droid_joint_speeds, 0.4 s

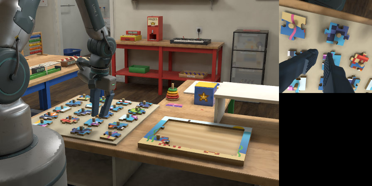R joints -2 30 124 17 27 -14, 469 49 66, -1 13 -99, -2 99 13, 19. Torso joints 175. Base. Camera -434 -660 461, 83 49 -27, 50 -86 0

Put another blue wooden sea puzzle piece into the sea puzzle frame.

[-0.53, 0.07, -0.14, -0.01, -0.03, 0.59, 0.79, 0.000, 0.000, 0.000, 0.000]
